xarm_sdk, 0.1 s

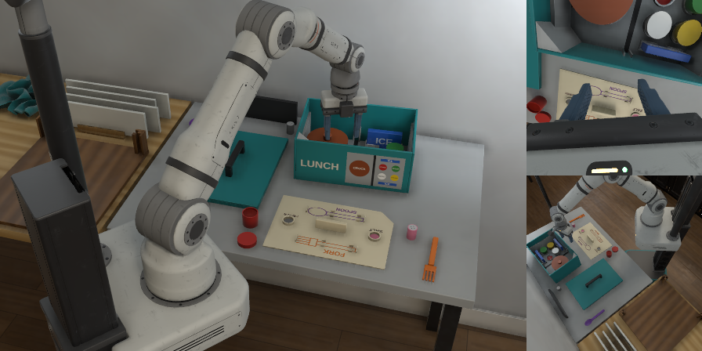R 638 209 185, 1 0 -100, 88 -47 1, 64. Base. Camera -305 -898 1177, 42 67 -62, 84 -54 -1
arm.set_servo_cartesian([637.9, 208.6, 184.9, 179.6, 0.0, 62.2])
arm.set_gripper_position(494)
base.move(0.0, 0.0, 0.0)

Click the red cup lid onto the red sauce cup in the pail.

arm.set_servo_cartesian([565.3, 200.2, 169.1, 180.1, 0.2, 46.8])
base.move(-0.3, 0.0, 0.0)
